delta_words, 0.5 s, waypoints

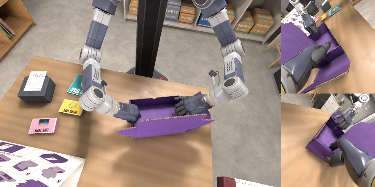R -8 671 255, 11 98 -13, 99 -10 14, 3, tips 16 39 123, 22 57 124, 8 57 124, -10 44 56, -22 42 51. L 252 664 299, -2 100 0, 99 2 14, 0, tips 64 -96 80, 23 -68 98, 5 -70 103, -12 -64 98, -30 -58 85. Base. Camera 1475, 5 86 50, 100 -5 0

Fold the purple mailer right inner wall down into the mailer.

R right 2 down 1 tipaway 5 tipright 2 close 3t502514495i500497499m498494497r500499500l500500501 L right 1 down 7 away 1 tipright 1t500500500i500498503m500500500r500500501l500499500 B500500500
